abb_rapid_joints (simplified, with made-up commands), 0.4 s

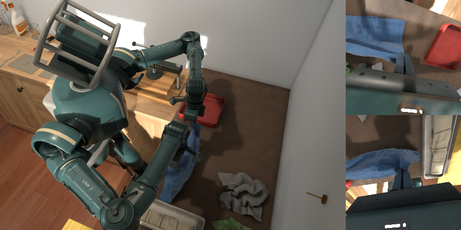R joints 95 28 -86 112 -83 94 83, 381 -65 169, -1 -1 -100, 1 -100 1, 3. L joints 100 45 -92 119 98 -91 74, 383 152 168, 1 1 -100, 0 100 1, 2. Torso joints 396. Base. Camera 529 -540 1017, -21 63 -75, 95 33 1
T_ROB_R: MoveAbsJ [94.6,28.4,-86.5,111.8,-83.4,94.2,83.4], v10, fine, tool0;
T_ROB_R: g_MoveTo 2.7;
T_ROB_L: MoveAbsJ [99.6,44.9,-92.1,119.1,97.7,-91.2,73.9], v10, fine, tool0;
T_ROB_L: g_MoveTo 2.3;
Set_torso [395.5];
Set_base [0.0,0.0,0.0];

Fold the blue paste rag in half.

T_ROB_R: MoveAbsJ [92.2,26.4,-87.9,102.5,-84.3,93.8,76.0], v100, fine, tool0;
T_ROB_R: g_MoveTo 1.2;
T_ROB_L: MoveAbsJ [96.4,41.9,-93.2,109.4,97.1,-91.0,67.4], v100, fine, tool0;
T_ROB_L: g_MoveTo 2.6;
Set_base [-0.2,0.0,0.0];
